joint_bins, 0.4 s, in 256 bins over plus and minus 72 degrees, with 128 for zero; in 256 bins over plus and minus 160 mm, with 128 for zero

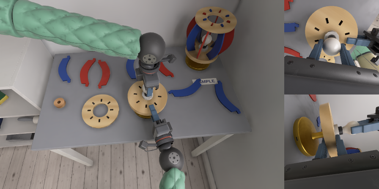R joints 1 7 -30 91 100 -22 -4, 685 117 88, 63 78 0, 0 0 100, 22. L joints 65 41 -90 101 68 -77 -164, 727 165 158, -1 0 -100, -71 -70 0, 44. Torso joints 886. Base. Camera 425 -6 697, 42 28 -86, 55 -84 0

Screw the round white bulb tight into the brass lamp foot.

128 128 128 128 128 128 128 0 128 128 128 128 128 128 128 137 128 128 128 128
